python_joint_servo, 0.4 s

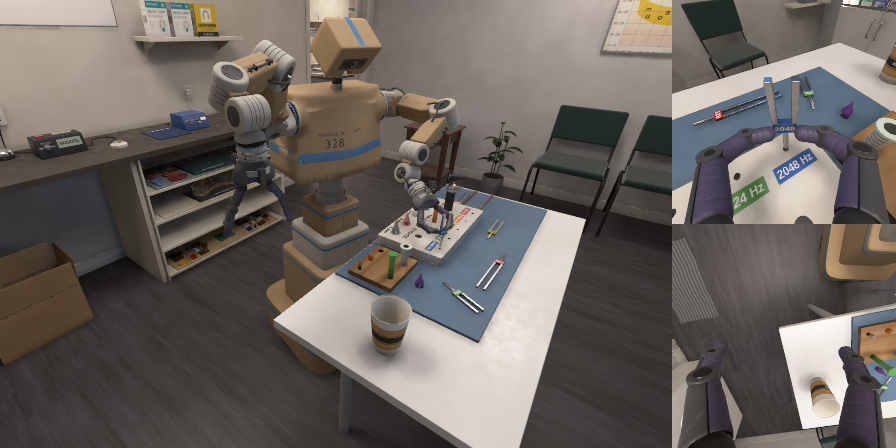R joints 138 14 124 68 65 57 99, 418 -528 251, 0 0 -100, 0 100 0, 126, tips 0 -74 146, 0 74 147. L joints 98 -2 -118 90 -44 -56 -111, 560 -5 104, 85 -21 -47, -24 -97 -1, 19, tips 0 19 131, 0 -17 131. Torso joints 384. Base. Camera 1064 -828 634, -68 55 -49, 62 78 2
right.servo_j([2.413, 0.240, 2.160, 1.179, 1.134, 0.987, 1.734])
right.gripper.move(0.126)
right.move_thumb(0.000, -0.074, 0.146)
right.move_index(0.000, 0.074, 0.147)
left.servo_j([1.710, -0.039, -2.061, 1.575, -0.762, -0.973, -1.934])
left.gripper.move(0.019)
left.move_thumb(0.000, 0.019, 0.131)
left.move_index(0.000, -0.017, 0.131)
torso.move(0.384)
base.move(0.000, 0.000, 0.000)

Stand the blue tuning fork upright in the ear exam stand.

left.servo_j([1.714, -0.037, -2.135, 1.587, -0.649, -0.987, -1.974])
left.gripper.move(0.005)
left.move_thumb(0.000, 0.010, 0.125)
left.move_index(0.000, -0.001, 0.123)
